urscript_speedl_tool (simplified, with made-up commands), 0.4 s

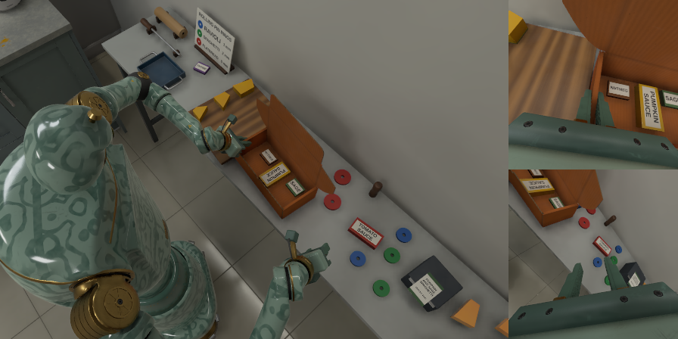R 163 992 279, 46 70 55, 78 -61 12, 40. L -37 1156 727, 59 70 41, 57 0 -82, 9. Base. Camera 1227, -1 88 47, 100 1 0

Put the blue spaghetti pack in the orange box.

right: speedl(in_tool([0.000, 0.000, 0.000, 0.00, 0.00, 0.00]), a=5)
right: rq_move(162)
left: speedl(in_tool([-0.051, 0.042, -0.052, 0.17, 0.00, -0.17]), a=5)
left: rq_move(241)
set_base([0.000, 0.000, 0.000])
